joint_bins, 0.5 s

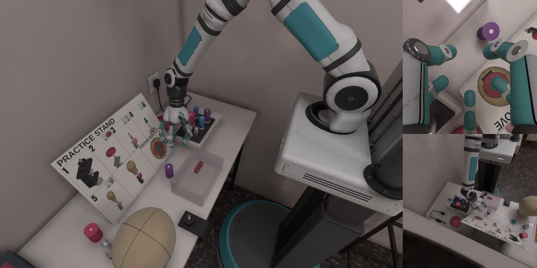R joints -2 45 105 30 41 -14, 545 104 139, -13 32 -94, 98 -10 -17, 66, tips 0 -41 147, 39 -12 147, 24 34 146, -24 33 147, -39 -13 147. Torso joints 836. Base. Camera 204 607 772, 30 -65 -70, -90 -44 3

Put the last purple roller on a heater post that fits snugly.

120 141 109 128 150 66 107 128 128 128 128 128 128 128 128 128 128 128 128 128 128 128 128 128 128 128
